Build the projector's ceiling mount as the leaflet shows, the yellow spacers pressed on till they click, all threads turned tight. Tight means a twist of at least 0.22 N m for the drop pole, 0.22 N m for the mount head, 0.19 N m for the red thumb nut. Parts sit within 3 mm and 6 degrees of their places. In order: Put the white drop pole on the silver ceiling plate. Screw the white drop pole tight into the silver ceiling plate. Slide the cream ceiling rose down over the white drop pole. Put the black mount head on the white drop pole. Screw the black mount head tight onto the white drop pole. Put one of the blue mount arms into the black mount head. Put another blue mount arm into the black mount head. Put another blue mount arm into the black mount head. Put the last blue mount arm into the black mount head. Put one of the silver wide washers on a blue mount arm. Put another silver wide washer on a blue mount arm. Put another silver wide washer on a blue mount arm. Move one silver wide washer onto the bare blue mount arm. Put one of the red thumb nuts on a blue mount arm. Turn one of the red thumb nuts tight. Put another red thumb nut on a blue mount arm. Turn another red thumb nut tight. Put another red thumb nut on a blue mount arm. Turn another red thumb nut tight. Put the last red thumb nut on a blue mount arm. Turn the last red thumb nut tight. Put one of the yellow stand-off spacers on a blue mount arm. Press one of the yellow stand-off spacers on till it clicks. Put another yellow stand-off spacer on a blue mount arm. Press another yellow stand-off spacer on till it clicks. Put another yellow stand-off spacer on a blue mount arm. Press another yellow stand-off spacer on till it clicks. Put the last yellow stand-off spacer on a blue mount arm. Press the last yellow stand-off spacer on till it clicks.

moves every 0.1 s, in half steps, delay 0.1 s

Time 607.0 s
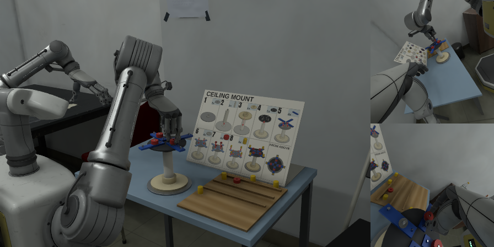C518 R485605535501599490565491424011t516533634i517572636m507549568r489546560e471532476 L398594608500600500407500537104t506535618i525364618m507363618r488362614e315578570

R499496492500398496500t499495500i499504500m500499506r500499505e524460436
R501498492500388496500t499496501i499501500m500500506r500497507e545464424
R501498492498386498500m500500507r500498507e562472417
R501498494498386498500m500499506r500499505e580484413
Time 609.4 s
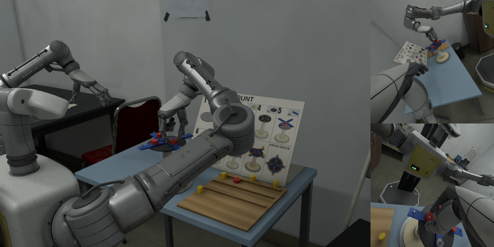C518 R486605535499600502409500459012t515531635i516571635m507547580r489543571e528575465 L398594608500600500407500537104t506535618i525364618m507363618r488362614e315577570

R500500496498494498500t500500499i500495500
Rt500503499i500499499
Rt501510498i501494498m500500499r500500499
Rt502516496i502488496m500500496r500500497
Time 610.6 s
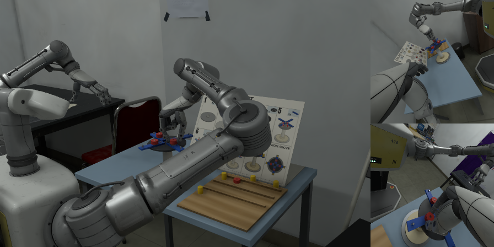C518 R486605535501600500406501535009t516532634i517567635m507547572r489544563e533569449 L398594608500600499407500537104t506535618i525364618m507363618r488362614e315578570

R499500494502614502500t501517495m500501497r500501498
R498498496504612502500t501517495r500501499e468414427
R498498496504608500500t501516495m500501499r500502499e450404449
R497500494502606500500t501516495
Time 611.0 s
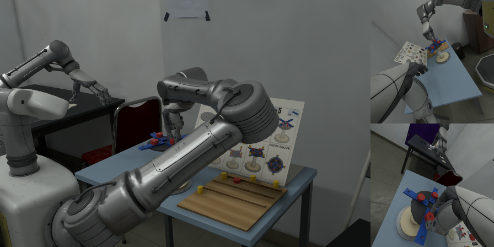C518 R486606535500600499460500592009t516532634i516567635m507548568r489545561e531554431 L398594608500600500407500537104t506535618i525364618m507363618r488362614e315578570

R497500494502606500500t501516495e438424499
R496500496502610500500t501516495
R496498498500612498500t501515496i503485495
R496498498500614498500t501515496e414438565
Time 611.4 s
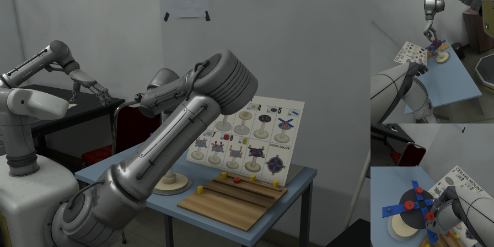C518 R486606534499600500535501594009t516533634i516568635m507548568r489547560e519538429 L398594608500600500407500537104t506535618i525364618m507363618r488362614e315578570

R496498498500614498500t501515496
R496498498500614498500t501515495e394450583
R496498498498616498500t501515495
R496498498498614498500t501515495
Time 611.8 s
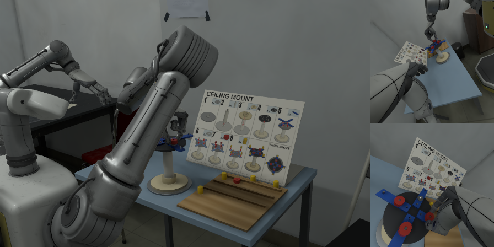C518 R486606534498600501592501540009t516533634i517568635m507548568r489547560e501527443 L398594608500600500407500537104t506535618i525364618m507363618r488362614e315578570

R498498500498614498500t501515496e406496590
R498498500498614498500t501515496e402504588
R498498498498616498500t501515495
R498498498498606500500t501516495e441528575
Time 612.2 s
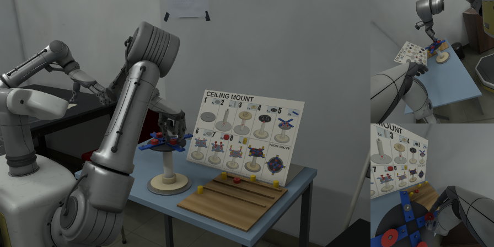C518 R486606534499600501592501461009t516533634i518568635m507548568r489547560e481524460 L398594608500600500407500537104t506535618i525364618m507363618r488362614e315578570

R498498500498590500500t501515495
R498496498498564500500t500508498i500493498
R498496498500532500500t500499500i500499500
R500494498i501500500
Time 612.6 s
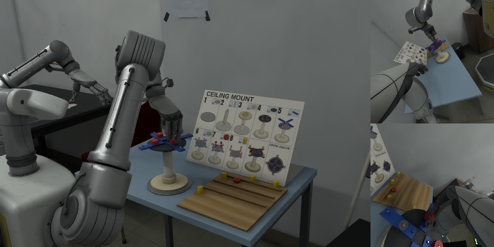C518 R486606534500600500557501418010t516533634i517569635m507548568r489547560e473529471 L398594608500600500407500537104t506535618i525364618m507363618r488362614e315578570

Rt500499500i501500500
R500494496500484500500t500499500
R500494496500456500500t500499500i500500499
R500492496500426500500t500497500i500503499
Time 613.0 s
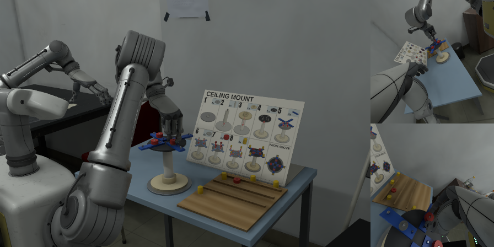C518 R486605534499600500566501425013t515531634i518571636m507548568r489547560e474528469 L398594608500600500407500537104t506535618i525364618m507363618r488362614e315578570

R498496496500404500500e531472446
R498498496502392500500t500497500m500500502r500499502
R500498496502388500500i499501500m500499506r500498505
R500498496502386500500m499500506r500497507
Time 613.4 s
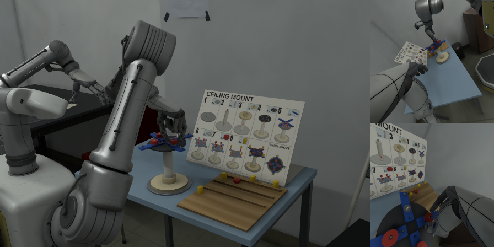C518 R486604534499600500598501479017t515528634i518573635m507548569r489546562e480523460 L398594608500600500407500537104t506535618i525364618m507363618r488362614e315577570

R500500496502386500500i499500501m499500507r500498507e589510420
R500500496502386500500m500500506r500499505
R500500496502386500500m500499504r500500503
R502500496502386502500m500500502r500500502e605554425
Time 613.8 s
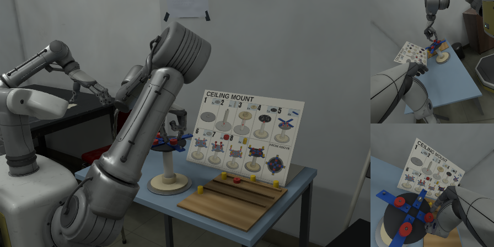C518 R486604534500600499582500557017t515527634i517574636m507547578r489543570e497524443 L398594608500600500407500537104t506535618i525364618m507363618r488362614e315578570

R502500496502386502500m500500501
R502498498502388502500m500500501
R502500498502390502500
R502500500502392502500e579588493
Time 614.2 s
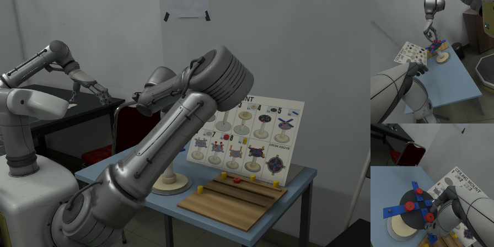C518 R486604534501600499516500599017t515527634i517574636m507547580r489543571e517536429 L398594608500600500407500537104t506535618i525364618m507363618r488362614e315578570

R502500498502394502500e581610519
R504500498500392504500
R502500498498388504500
R498498498498386502500
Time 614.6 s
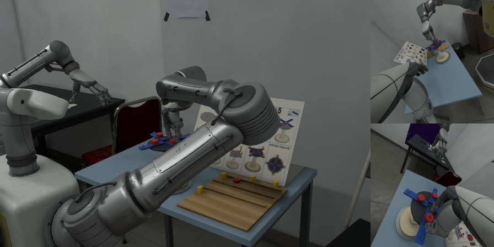C518 R486604534501600501443500582017t515527634i517574636m507547580r489543571e531555431 L398594608500600500407500537104t506535618i525364618m507363618r488362614e315578570

R496498498498384502500e505576601
R498500498498386504500
R498502498498384502500e470550616
R498506498498392502500t500502500i499496499
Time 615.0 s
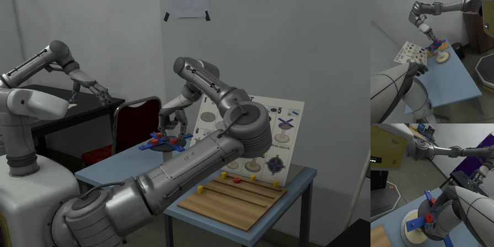C518 R486604535500600502401500515017t515527634i517574636m507547580r489543571e534570449 L398594608500600500407500537104t506535618i525364618m507363618r488362614e315578570

R496506498496406500500t501504500i500494499e456526592
R498504496496430500500t501504500
R498502496498462500500t500504500i500496500
Rt500501500
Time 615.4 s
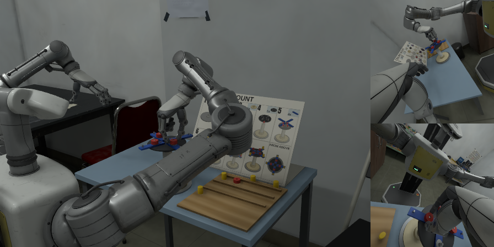C518 R486605535499600501410500457011t515531634i517569635m507547580r489543571e527576466 L398594608500600500407500537104t506535618i525364618m507363618r488362614e315577570

R500500496498498500500i500501500
Rt500506498i501495498m500500499r500500499
Rt501513497i502489497m500500496r500500497
Rt501515496i502486496
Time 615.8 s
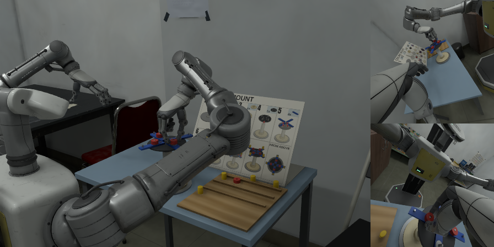C518 R486606535499600500411500455009t516532634i517567635m507547578r489543570e526576468 L398594608500600500407500537104t506535618i525364618m507363618r488362614e315578570

R500498496500510500500t501514496m500500497r500500497
R500498496500538500500t501515496i502486496m500500497r500500497e517492471
R500498496500568500500t501515496m500500497r500500497
R500498496500594500500t501515496m500500497r500500497e539478417
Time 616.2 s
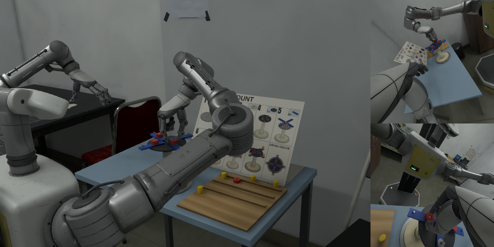C518 R486606535500600500404500471008t516532634i517567635m507547574r489543566e527576466 L398594608500600499407500537104t506535618i525364618m507363618r488362614e315578570

R500500496502608500500t501515496m500500497r500501497
R500498496502614500500t501515496m500500497r500501497e529458394
R500498496502614502500t501515496m500500497r500501497
R500498496502614502500t501515496m500501497r500501498e496430403
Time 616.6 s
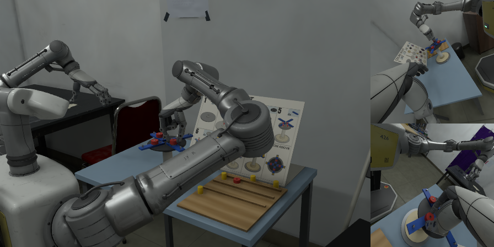C518 R486606535501600499411501545008t516532634i517566635m507547571r489544562e534569447 L398594608500600500407500537104t506535618i525364618m507363618r488362614e314577570

R501498494502612500500t501515496
R499498494502610500500t501515496r499502499
R496498496504610500500t501515495
R496500496504610500500t501515495e449426489
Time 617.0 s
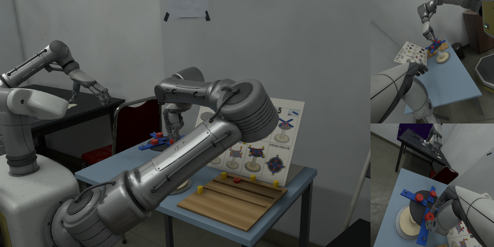C518 R486606535500600499469501595009t516533634i517567635m507548568r489546560e531554431 L398594608500600499407500537104t506535618i525364618m507363618r488362614e315578570

R496498496502610500500t501515495
R496498496500610500500t501514496
R496498498500614498500t501514496i502486495e426438560
R496498498500614498500t501514496
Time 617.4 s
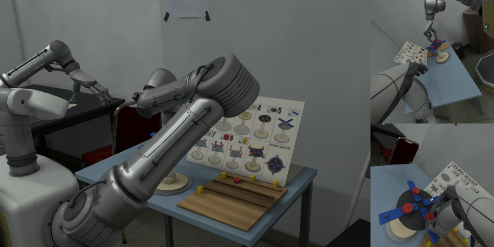C518 R486606534498600500554501584009t516533634i517567635m507548568r488547560e516537435 L398594608500600500407500537104t506535618i525364618m507363618r488362614e315578570

R496498498500616498500t501514496e400444582
R498498498498616498500t501514496
R498496498498614498500t501514496
R498498498498614498500t501514496e402484588
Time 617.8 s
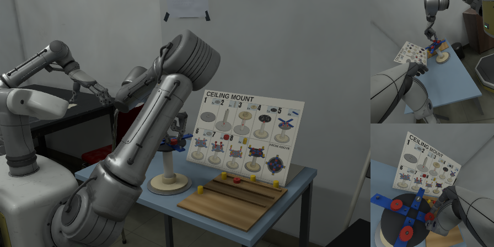C518 R486606534498600501596502528009t516533634i517567635m507548568r488547560e502529446 L398594608500600500407500537104t506535618i525364618m507363618r488362614e315578570

R498498498498614498500t501514496
R498496498498614498500t501514496
R498498498496612498500t501514496e413510579
R498498498498596500500t501514496
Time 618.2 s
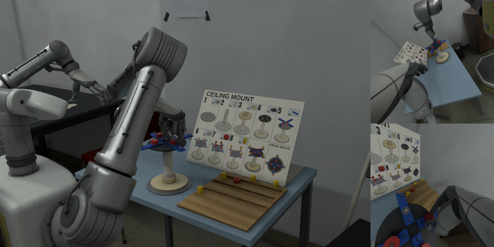C518 R486606534499600501587501450009t516533634i517567635m507548568r488547560e485528462 L398594608500600500407500537104t506535618i525364618m507363618r488362614e315578570

R496496498498576500500t501510497i502490497e453518550
R500496498498544500500t500503499i500497499
R500494498t500499500i499500500
R500494498i499500500
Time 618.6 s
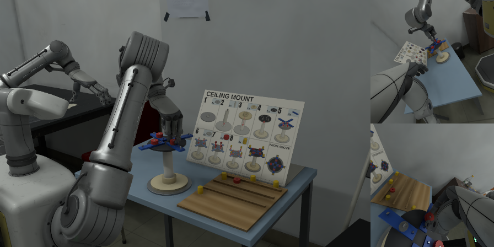C518 R486606534499600500556500417010t516533634i516568635m507548568r488547560e475530471 L398594608500600500407500537104t506535618i525364618m507363618r488362614e315578570

R498492496500494500500t500499500i500500499
R498492496500468500500t500499500
R500494496502438500500t499497500i500503500
R500496496502412500500
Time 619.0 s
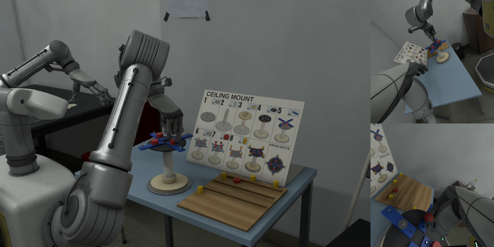C518 R486605534499600500568500426012t515531634i516570634m507548568r488547560e475529470 L398594608500600500407500537104t506535618i525364618m507363618r488362614e315578570

R500498496502396500500
R500498498502388500500t500498500i500501500m500499505r500498505e558484431
R500498498502386500500i500501500m500498508r501497507
R498498498502386500500i500501500m500498508r501497507
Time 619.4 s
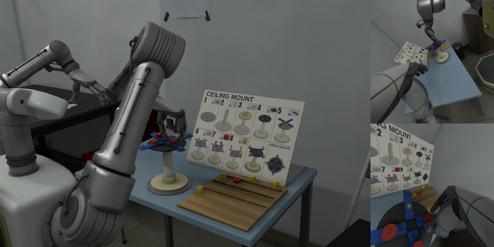C518 R486604535499600500600501491016t515528634i516573635m507547571r489545563e485524458 L398594608500600500407500537104t506535618i525364618m507363618r488362614e315578570

R500500496502388500500i500501500m499500505r500499506e597522420
R500500496502388500500m499501504r500500504
R500498496502386502500m500500502e603548423
R500498496502386502500m500501502
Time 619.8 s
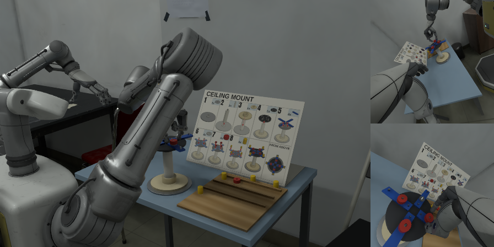C518 R486604535500600499575500566017t515528634i516574635m507546578r489544571e503528441 L398594608500600500407500537104t506535618i525364618m507363618r488362614e315578570

R500500496502386502500
R502500498502388502500e574566456
R502498500502388502500m500500501e572580478
R502498500502390502500e580608509
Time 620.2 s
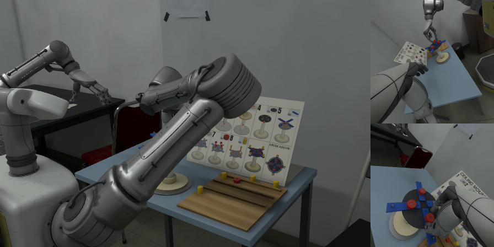C518 R486604534501600499504501600017t515527634i516574635m507547580r489544571e520540429 L398594608500600500407500537104t506535618i525364618m507363618r488362614e315578570

R504500498502390504500
R504500496500390504500
R500498498500388502500
R496498498498386502500
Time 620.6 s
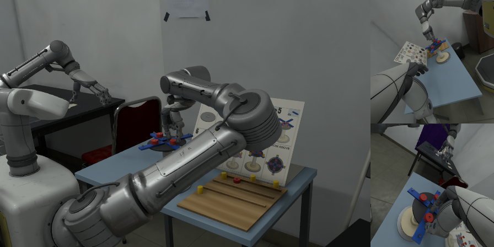C518 R486604534501600501432500573017t515527634i516574635m507547580r489544571e533559433 L398594608500600500407500537104t506535618i525364618m507363618r488362614e315578570

R498500498498386502500e493566608
R498502498498384502500
R498504498498388502500t500501500e460538613
R498506496496402502500t501504500i500496500
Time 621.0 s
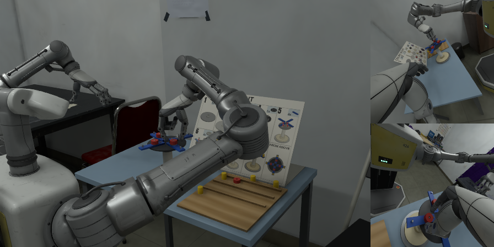C518 R486605535500600502400500501017t515527634i516574635m507547580r489544571e533573453 L398594608500600500407500537104t506535618i525364618m507363618r488362614e315578570

R498504496496420500500
R498502496498452500500t501503500i500496500
Rt501503500i500496500
Rt500498500i500496500
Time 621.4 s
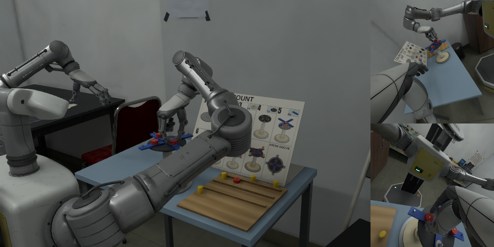C518 R486605535499600501410500456012t515531634i517570635m507547580r489544571e526577468 L398594608500600500407500537104t506535618i525364618m507363618r488362614e315578570

Ri500496500
Rt500499500i499500500
Rt501507499i501495498m500500499
Rt501513497i502489496m500500497r500500497
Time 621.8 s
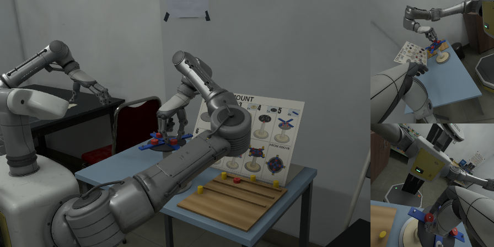C518 R486605534499600501410500456011t515530634i517567635m507547580r489544571e526577468 L398594608500600500407500537104t506535618i525364618m507363618r488362614e315578570

Rt501516496i502486495m500500496
Rt501515496r500500497
Rt501514496m500500497r500500497
Rt501514496m500500497r500500497
Rt501514496m500500497r500500497
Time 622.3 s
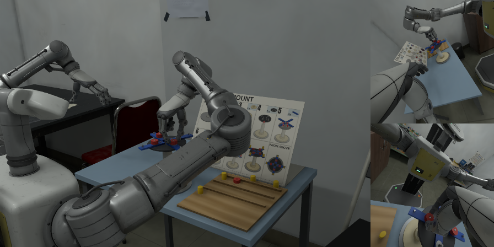C518 R486606534499600501410500456009t516532634i517566635m507547576r489544567e526577468 L398594608500600500407500537104t506535618i525364618m507363618r488362614e315578570

Rt501514496m500500497r500501497
R500498496500504500500t501514496m500500497r500501497
R500498496500528500500t501514496m500500497r500501497e512492479
R500498496500558500500t501514496m500500497r500501498
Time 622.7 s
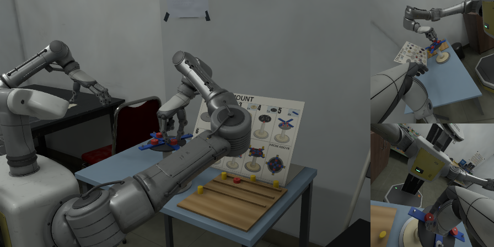C518 R486606534499600500410500457009t516532634i517566635m507547572r489545563e526577468 L398594608500600500407500537104t506535618i525364618m507363618r488362614e315578570

R500498496500588500500t501514496m500501497
R500500496500604500500t501514496i502487496r500502499e540476405
R500498496502612500500t501514496
R501498494502614500500t501514496e519448393
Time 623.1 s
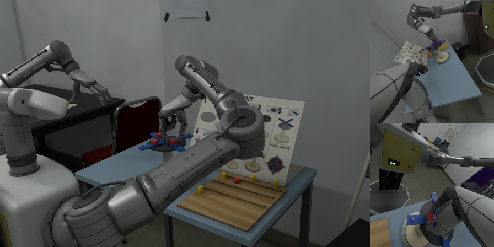C518 R486606535500600499401501510009t516532634i517566635m507548568r489546561e533573454 L398594608500600499407500537104t506535618i525364618m507363618r488362614e315578570

R501498494502614502500t501514496
R501498494504614502500t500514496e486424412
R499498494504612500500t500513496
R497498494502610500500t500513496
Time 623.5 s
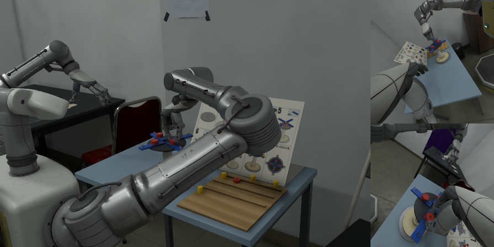C518 R486606535500600499439501579009t516533634i517567635m507548568r489547560e534560434 L398594608500600499407500537104t506535618i525364618m507363618r488362614e315578570

R497498494502610500500t500513496
R497498494502612500500t500513496i502485495
R496498496502614498500t500512497i502486496e441436537
R496498496500614498500t500512497
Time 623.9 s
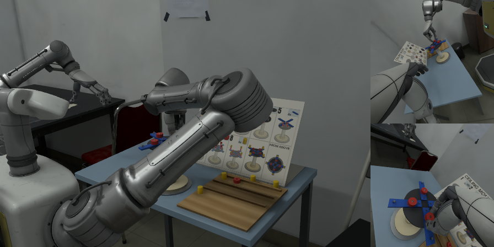C518 R486606534499600499513501599008t516534633i516568635m507548568r489547560e525546430 L398594608500600499407500537104t506535618i525364618m507363618r488362614e315578570

R496498496500614498500t500512497i503484495e417436571
R496498498500614498500t500511497i503484495
R498498498498614498500t500511496e400452588
R498498498498614498500t500512497
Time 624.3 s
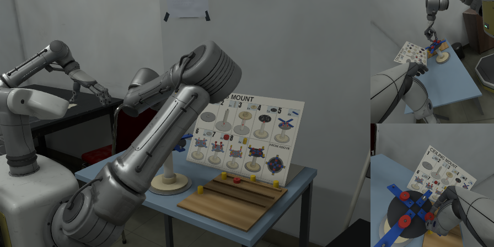C518 R486606534498600501581501559008t516534634i517568635m507548568r489547560e510533442 L398594608500600500407500537104t506535618i525364618m507363618r488362614e315577570

R496498498498614498500t500512496
R496498498498614498500t500513496e410492586
R496498498496614498500t500513496e404496582
R496498498496612498500t500513496e391498575
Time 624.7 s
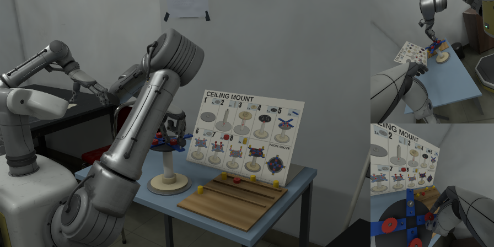C518 R486606534499600501598502482009t516533634i517567635m507548568r489547560e492528458 L398594608500600500407500537104t506535618i525364618m507363618r488362614e315578570

R496498498498600500500t500513496e402504564
R498496498500582500500t500510497i501488496
R498496498500550500500t500504499i500495499
R498496498t500499500i501500500
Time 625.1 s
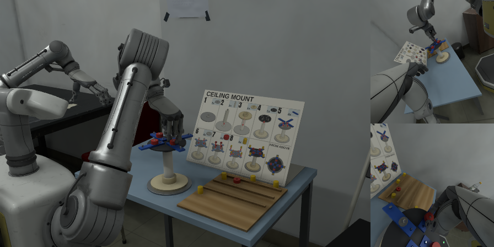C518 R486606534499600501563501422009t516533634i517568635m507548568r489547560e475528470 L398594608500600500407500537104t506535618i525364618m507363618r488362614e315578570

R498494498i501500500
R498494498500498500500t500499500i500501500
R500494498500474500500t500499500
R500494496500444500500t500497500i500501499
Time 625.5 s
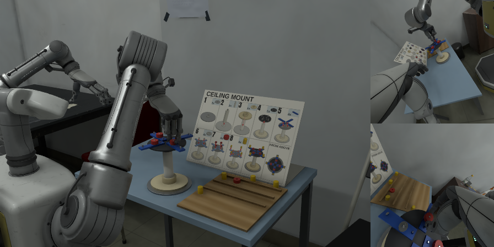C518 R486605534499600500557501418011t516532634i518570636m507548568r489547560e474529471 L398594608500600500407500537104t506535618i525364618m507363618r488362614e315578570

R500494496500416498500i500502499e520474456
R500494496502400498500
R500496496502390500500t500499500i500502500m500499503r500498503
R500500496502386500500t500499500m500499507r500497507e571490422
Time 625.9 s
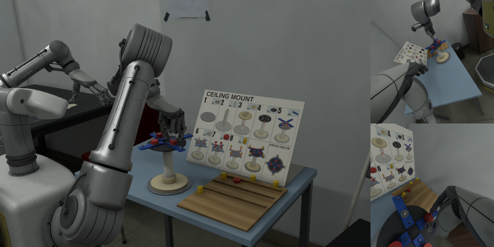C518 R486604534500600500591500458015t515529634i517572635m507548568r489547560e479524462 L398594608500600500407500537104t506535618i525364618m507363618r488362614e315577570

R500500496502386500500t500498501i499501501m500498508r500497507
R500500496502386500500m500500507r500499506
R500498496502388502500t500499500i499501500m500500505r500500504e603532421
R500500496502388502500r500500503
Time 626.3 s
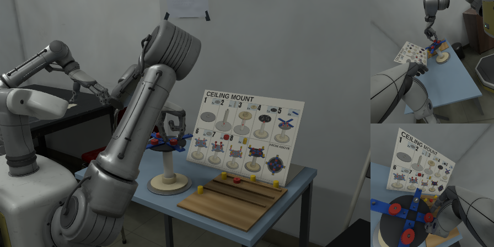C518 R486604534500600500593500537017t515527634i517574636m507546577r489544568e495524446 L398594608500600500407500537104t506535618i525364618m507363618r488362614e315578570

R500498496502388502500
R502500496502386502500e592562438
R504500498502388502500
R502498498502390502500
